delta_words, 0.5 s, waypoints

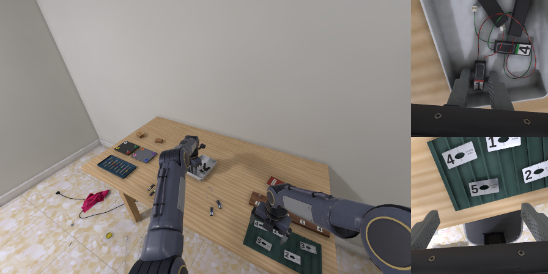R 237 683 320, 0 100 0, 79 0 -62, 110. L -74 784 724, 1 100 0, 65 0 -76, 24. Camera 1604, 0 59 81, 100 0 0

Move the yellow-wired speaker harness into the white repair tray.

R right 0 tipaway 0 L left 6 up 32 near 4 tipaway 0
